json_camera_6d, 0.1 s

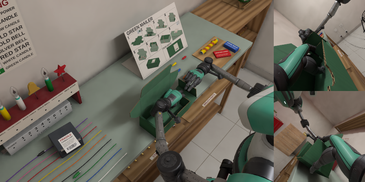R 270 -3 1382, -58 81 0, -25 -18 -95, 96, tips 15 -15 122, 24 106 124, 6 106 125, -10 40 66, -22 39 59. L 215 55 1406, 22 22 95, -63 78 -4, 42, tips 15 -19 124, 23 -76 126, 7 -75 125, -10 -40 66, -21 -39 60. Base. Camera 1142, 0 -64 -76
{"right": {"position": [0.270, -0.003, 1.382], "rotation": [0.776, 0.553, -0.303, -0.247, -0.176, -0.953], "gripper": 0.096, "thumb": [0.015, -0.015, 0.122], "index": [0.024, 0.106, 0.124], "middle": [0.006, 0.106, 0.125], "ring": [-0.010, 0.040, 0.066], "little": [-0.022, 0.039, 0.059]}, "left": {"position": [0.215, 0.055, 1.406], "rotation": [0.745, 0.590, -0.310, -0.629, 0.776, -0.036], "gripper": 0.042, "thumb": [0.015, -0.019, 0.124], "index": [0.023, -0.076, 0.126], "middle": [0.007, -0.075, 0.125], "ring": [-0.010, -0.040, 0.066], "little": [-0.021, -0.039, 0.060]}, "base": [0.000, 0.000, 0.000]}

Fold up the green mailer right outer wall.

{"right": {"position": [0.260, -0.005, 1.366], "rotation": [0.780, 0.547, -0.304, -0.236, -0.192, -0.953], "gripper": 0.096, "thumb": [0.015, -0.011, 0.124], "index": [0.024, 0.106, 0.125], "middle": [0.006, 0.106, 0.125], "ring": [-0.010, 0.041, 0.066], "little": [-0.021, 0.039, 0.059]}, "left": {"position": [0.211, 0.063, 1.412], "rotation": [0.746, 0.589, -0.310, -0.629, 0.777, -0.039], "gripper": 0.064, "thumb": [0.016, 0.004, 0.123], "index": [0.023, -0.075, 0.125], "middle": [0.007, -0.075, 0.125], "ring": [-0.010, -0.041, 0.067], "little": [-0.021, -0.039, 0.060]}, "base": [0.000, 0.000, 0.000]}
